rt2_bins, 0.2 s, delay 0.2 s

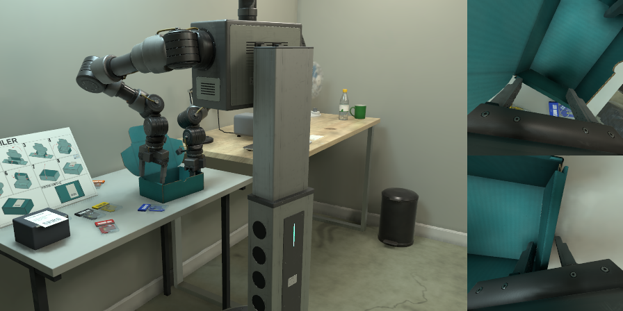R 365 -4 15, -1 0 -100, 46 -89 -1, 40. L 374 200 88, 18 3 -98, -92 -35 -18, 88. Base. Camera -987 1016 568, 71 -66 -25, -68 -74 0

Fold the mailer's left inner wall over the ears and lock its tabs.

0 128 128 128 128 128 128 162 127 131 121 127 130 113 51 128 128 128
